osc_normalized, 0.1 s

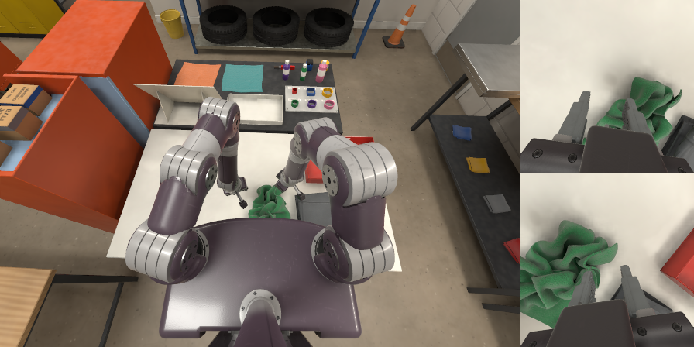R 400 -104 137, 26 6 -96, 71 -68 15, 38. L 372 96 139, 25 -8 -97, 28 -95 15, 47. Base. Head 0 63. Camera 6 0 1022, 45 0 -89, 0 -100 0

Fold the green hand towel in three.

[0.014, 0.001, -0.012, 0.013, 0.032, -0.073, 0.20, 0.008, -0.007, -0.011, 0.028, 0.011, -0.116, 0.00, 0.000, 0.000, 0.000, 0.000, 0.000]
